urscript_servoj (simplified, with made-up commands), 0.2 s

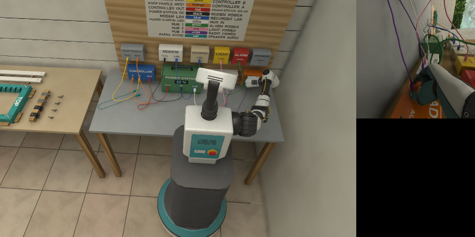R joints 45 27 57 71 -81 -128, 645 -341 910, 71 9 -70, -15 99 -2, 11, tips 16 29 124, 16 65 125, 6 44 71, -10 41 64, -22 40 57. Torso joints 373. Base. Camera -653 100 2168, 60 3 -80, 6 -100 1
servoj([0.7790, 0.4670, 0.9924, 1.2307, -1.4072, -2.2364])
rq_move(227)
set_thumb([0.016, 0.029, 0.124])
set_index([0.016, 0.065, 0.125])
set_middle([0.006, 0.044, 0.071])
set_ring([-0.010, 0.041, 0.064])
set_little([-0.022, 0.040, 0.057])
set_torso([0.373])
set_base([0.000, 0.000, 0.0000])

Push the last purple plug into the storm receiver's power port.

servoj([0.7782, 0.4671, 0.9950, 1.2306, -1.4082, -2.2350])
rq_move(216)
set_thumb([0.014, 0.026, 0.124])
set_index([0.015, 0.068, 0.125])
set_middle([0.006, 0.044, 0.073])
set_ring([-0.010, 0.041, 0.066])
set_little([-0.021, 0.040, 0.059])
set_base([0.000, 0.000, -0.0001])
